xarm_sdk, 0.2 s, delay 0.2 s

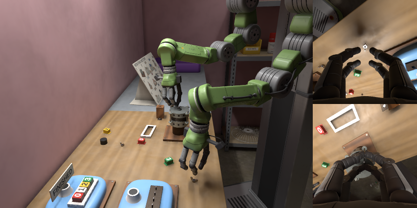R 464 -89 148, -7 7 -99, -75 -67 1, 0, tips 19 -5 144, 18 6 146, -18 4 145, -18 -4 145. L 508 281 63, 6 -8 -99, 80 60 0, 20, tips 18 18 147, 18 -18 147, -18 -18 146, -18 18 146. Base. Camera 768 906 563, -20 -91 -37, -97 23 -4
right.set_servo_cartesian([463.8, -89.0, 147.9, 179.7, 6.0, -48.4])
right.set_gripper_position(0)
right.move_thumb(19.0, -5.4, 144.3)
right.move_index(18.4, 5.9, 145.7)
right.move_middle(-18.4, 4.0, 144.7)
right.move_ring(-18.4, -4.4, 144.9)
left.set_servo_cartesian([507.9, 281.5, 62.7, 179.9, 5.9, 127.0])
left.set_gripper_position(132)
left.move_thumb(18.5, 17.9, 146.6)
left.move_index(18.4, -17.6, 146.5)
left.move_middle(-18.4, -18.2, 146.4)
left.move_ring(-18.4, 18.3, 146.1)
base.move(0.0, 0.0, 0.0)

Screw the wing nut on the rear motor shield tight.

right.set_servo_cartesian([472.2, -87.2, 149.3, 180.2, 6.2, -102.1])
right.set_gripper_position(1)
right.move_thumb(18.1, 32.6, 112.4)
right.move_index(18.4, -46.2, 88.8)
right.move_middle(-18.4, -45.8, 89.1)
right.move_ring(-18.4, 45.8, 90.0)
left.set_servo_cartesian([508.1, 281.1, 62.7, 179.9, 5.8, 127.0])
left.set_gripper_position(136)
left.move_index(18.4, -17.9, 146.6)
left.move_ring(-18.4, 18.0, 145.8)
base.move(0.0, 0.2, 0.0)
